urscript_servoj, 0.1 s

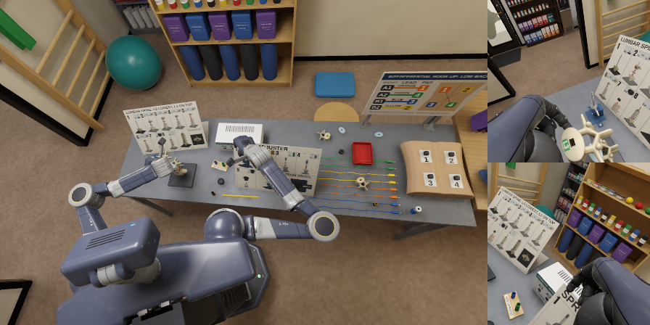R joints 103 91 -85 118 94 -45 19, 423 -332 344, 16 26 -95, 99 0 17, 30, tips 15 16 125, 15 78 126, 7 43 74, -10 40 66, -22 39 59. L joints 6 90 -91 88 53 -110 150, 528 23 305, 35 -16 -93, -41 -91 0, 27, tips 14 -17 124, 16 -73 125, 6 -45 63, -10 -43 56, -22 -41 51. Torso joints 635. Base. Camera -74 -332 1305, 42 -1 -91, -31 -94 -14
servoj([1.8003, 1.5896, -1.4782, 2.0666, 1.6424, -0.7893, 0.3302]) # right
rq_move(175) # right
set_thumb([0.015, 0.016, 0.125]) # right
set_index([0.015, 0.078, 0.126]) # right
set_middle([0.007, 0.043, 0.074]) # right
set_ring([-0.010, 0.040, 0.066]) # right
set_little([-0.022, 0.039, 0.059]) # right
servoj([0.0981, 1.5786, -1.5915, 1.5426, 0.9229, -1.9168, 2.6131]) # left
rq_move(184) # left
set_thumb([0.014, -0.017, 0.124]) # left
set_index([0.016, -0.073, 0.125]) # left
set_middle([0.006, -0.045, 0.063]) # left
set_ring([-0.010, -0.043, 0.056]) # left
set_little([-0.022, -0.041, 0.051]) # left
set_torso([0.635])
set_base([0.000, 0.000, 0.0000])

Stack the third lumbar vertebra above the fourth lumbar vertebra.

servoj([1.8009, 1.5905, -1.4765, 2.0670, 1.6443, -0.7903, 0.3299]) # right
rq_move(174) # right
set_ring([-0.010, 0.040, 0.065]) # right
set_little([-0.021, 0.039, 0.059]) # right
servoj([0.0999, 1.5784, -1.5951, 1.4846, 0.9061, -1.8814, 2.5777]) # left
rq_move(225) # left
set_thumb([0.016, -0.035, 0.121]) # left
set_index([0.018, -0.055, 0.121]) # left
set_little([-0.021, -0.041, 0.051]) # left
set_base([0.000, 0.000, 0.0004])
